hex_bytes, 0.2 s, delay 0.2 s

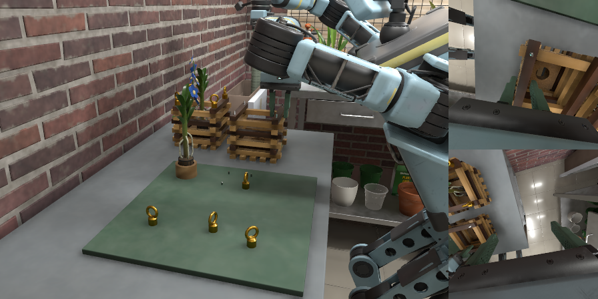R 125 146 1374, 0 100 0, 29 0 96, 110. L 161 304 1069, 0 100 0, -96 0 28, 29. Base. Camera 433, 0 36 93, 100 0 0

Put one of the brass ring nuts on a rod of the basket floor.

80080080080080080000090681B6E5800800800BCC800800800
